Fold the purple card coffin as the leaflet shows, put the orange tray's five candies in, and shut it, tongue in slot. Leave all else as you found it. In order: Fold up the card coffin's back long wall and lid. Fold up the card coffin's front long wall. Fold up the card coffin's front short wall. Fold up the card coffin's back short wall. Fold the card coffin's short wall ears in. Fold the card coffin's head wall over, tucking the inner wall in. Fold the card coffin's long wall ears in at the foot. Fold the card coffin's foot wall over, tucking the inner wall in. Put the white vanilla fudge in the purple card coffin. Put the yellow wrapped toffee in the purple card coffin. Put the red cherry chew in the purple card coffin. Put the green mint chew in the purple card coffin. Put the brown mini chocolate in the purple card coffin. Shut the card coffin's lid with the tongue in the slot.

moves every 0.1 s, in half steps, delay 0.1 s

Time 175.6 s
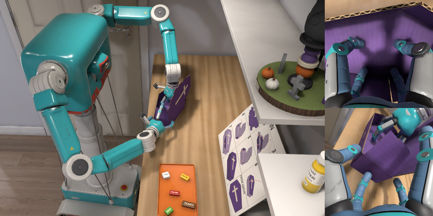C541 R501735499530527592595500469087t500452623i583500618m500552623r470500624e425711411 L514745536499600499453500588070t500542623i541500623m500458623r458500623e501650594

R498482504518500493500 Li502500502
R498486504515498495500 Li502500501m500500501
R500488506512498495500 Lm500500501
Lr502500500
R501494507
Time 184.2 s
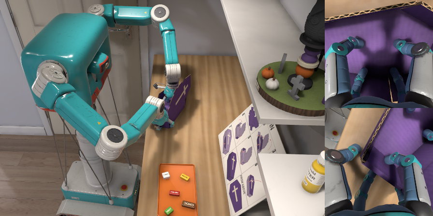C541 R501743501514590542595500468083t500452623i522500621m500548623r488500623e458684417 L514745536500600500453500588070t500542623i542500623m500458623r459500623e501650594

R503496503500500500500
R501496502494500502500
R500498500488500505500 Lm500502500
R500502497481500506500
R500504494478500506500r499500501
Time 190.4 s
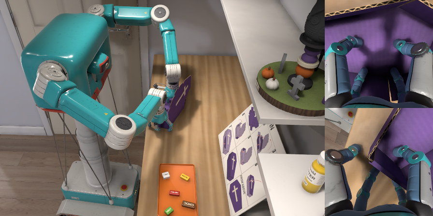C541 R499745496505599516595500468083t500452623i541500624m500548623r494500623e465678424 L514745535499600499453500588070t500541623i544500623m500458623r457500623e501650594

R503498513509500498500 Li492500500
Lt500501499
Li492500500
Lr501500501
Ri497500500m500500499 Li491500501
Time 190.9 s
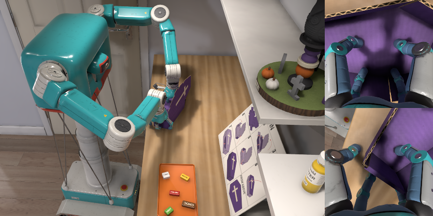C541 R499745498507597521595500468083t500452623i544500623m500548623r494500623e464680423 L514745535499600499453500588070t500542623i544500623m500458623r456500623e501651594

Ri490500501 Lt500499501
Ri493500503
Ri488500500 Li490500500r502500500
Ri486500498 Lr503500500
Ri485500497
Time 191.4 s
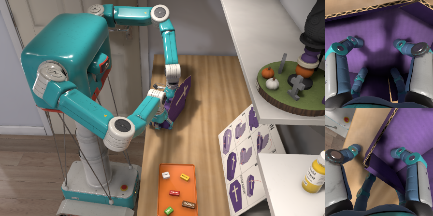C541 R499745498507597521595500468083t500452623i534500624m500548623r494500623e464680423 L514745535499600499453501588070t500542623i543500623m500458623r457500623e501650594

Ri487500498m500500501
Ri488500498 Li489500500r504500500
Ri489500497
Ri488500497
Ri488500496 Li488500500r505500500
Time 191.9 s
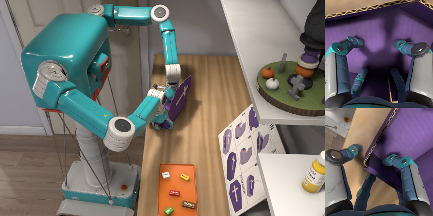C541 R499745499507597521595500468083t500452623i517500621m500549623r494500623e464680423 L514745535499600499453500588070t500542623i543500623m500458623r457500623e501650593

Ri488500496
R500500497500500500500i488500495 Li488500499
Rm500498499 Li487500499r505500500
Rm500497499 Lt500500499r506500500
hold
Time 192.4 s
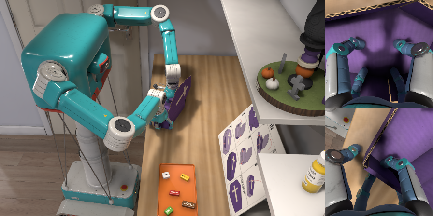C541 R499744499507597522595500468083t500452623i512500621m500548623r493500623e464680423 L514745535499600500453500588069t500541623i538500623m500458623r458500623e501650593

Ri492500498m500497499r504500498 Lt500501500i494500500
Ri486500491m500497500r512500492 Li495500500
Rr515500490 Li496500500
Rm500498501r515500490 Li497500501
Ri486500491m500498502r515500490 Li498500501
Li499500501
hold
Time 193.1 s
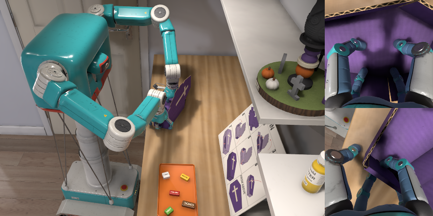C541 R499745499507597521595500468083t500452623i511500621m500548623r496500621e464680423 L514746535500600500453500588070t500542623i537500622m500458623r459500623e501650593

Li500500501
Lt500500501i501500502r504500500
Li502500502
Lr503500500
Li503500502
Li504500502
Rt500497500i492500495m500505500r507500496 Li505500502r501500501
Ri507500499m500512499r493500500 Li506500502r500500501
Ri507500499m500514499
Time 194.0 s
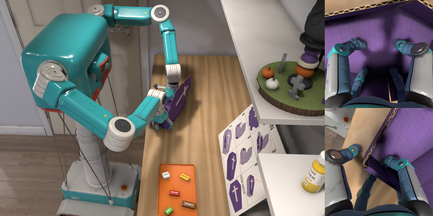C541 R499745499507597521595500468084t500451623i512500621m500548624r496500621e464680423 L514745535499600500453500588070t500542623i538500623m500458623r460500623e501650593

Ri507500499m500506500r493500500 Li507500501r499500500
Ri507500499m500499500r492500502 Li508500501
Ri510500501m500495500r496500502 Lr498500500
Ri512500503 Li509500502
Ri508500503m500498499 Li510500502r497500501
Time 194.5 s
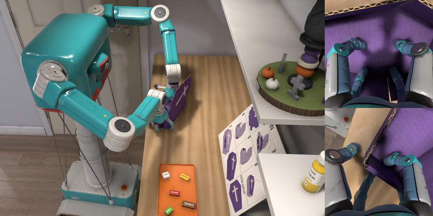C541 R499745498507597521595500468094t500449623i522500619m500557624r487500622e464680423 L514745535500600500452500588070t500542623i538500623m500458623r461500623e501650593

hold
Ri501500501 Li511500502r496500500
Li512500502m500501500
Lr495500500
Lt500500499i513500501
Li514500501
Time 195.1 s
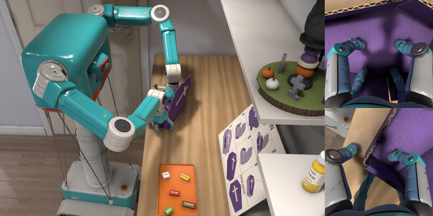C541 R499745498507597521595500468092t500449623i530500623m500555623r487500623e464680423 L515745535499600500453500588070t500542623i539500623m500458623r458500623e501650593

R500490500 L497508508
R498480501502500499500 L495498510502502499500i514500501
R498462501506500498500e498494494 L495476512502504499500i512500501e499476508
R496446498509498498500e497472481 L493452517t500500501r501500500e499458517
R493436480502490499500 L491430526500504497500i494500500r502500500e495442536
